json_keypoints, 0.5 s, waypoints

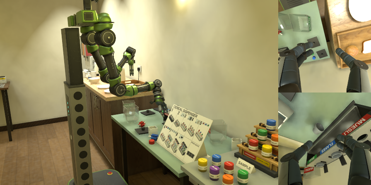R 524 -247 883, 33 -13 -94, 68 72 14, 64, tips 0 -41 145, 12 40 147, -12 40 147. L 505 367 1131, 0 0 -100, 32 95 0, 59, tips 0 38 145, 12 -38 146, -12 -38 147. Base. Camera -431 -1948 1494, 39 89 -22, 91 -41 -4
{"right": {"points": [484.5, -230.9, 995.8, 495.2, -277.1, 877.8, 552.3, -216.5, 889.2], "thumb": [0.0, -41.3, 145.4], "index": [11.5, 39.8, 146.8], "middle": [-11.5, 39.9, 146.7]}, "left": {"points": [504.8, 366.7, 1250.8, 517.8, 404.8, 1131.0, 492.2, 329.7, 1130.6], "thumb": [0.0, 38.3, 144.9], "index": [11.5, -38.3, 146.4], "middle": [-11.5, -38.0, 146.7]}, "base": [0.0, 0.0, 0.000]}

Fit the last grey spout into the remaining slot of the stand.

{"right": {"points": [478.2, -218.1, 957.9, 479.1, -275.0, 844.2, 557.7, -255.1, 865.8], "thumb": [0.0, -41.6, 145.2], "index": [11.5, 40.0, 146.7], "middle": [-11.5, 40.0, 146.6]}, "left": {"points": [504.7, 366.7, 1250.8, 517.7, 405.0, 1131.1, 492.1, 329.7, 1130.6], "thumb": [0.0, 38.6, 145.0], "middle": [-11.5, -37.9, 146.2]}, "base": [0.0, -0.1, 0.000]}
